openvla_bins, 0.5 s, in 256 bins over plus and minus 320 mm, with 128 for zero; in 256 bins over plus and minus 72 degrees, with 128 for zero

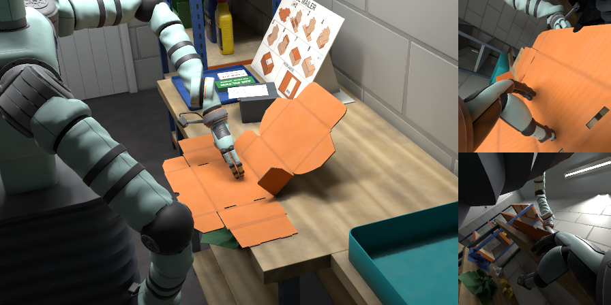R -109 217 1436, 22 11 97, 7 -99 9, 50, tips 12 8 104, 18 70 105, 3 71 106. L 8 35 1546, 31 80 52, -33 -42 84, 70, tips 13 2 104, 18 -81 105, 4 -81 105. Base. Camera 1659, -7 -87 -49

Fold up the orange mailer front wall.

134 125 131 128 128 128 159 128 128 128 128 128 128 128 128 128 128 128 128 128 128 128 218 128 128 128 128 128 128 128 128 128 128 128 128
